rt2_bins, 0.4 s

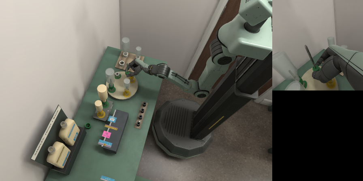R 564 33 172, 67 36 -65, 47 -88 0, 10, tips 19 34 149, 22 73 151, 8 54 76, -14 52 68. Base. Camera 375 775 1361, 7 -46 -88, -97 -25 5

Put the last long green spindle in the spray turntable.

0 176 107 109 128 127 178 255 128 128 128 128 128 128 128 128 128 128 128 128 128 128 128
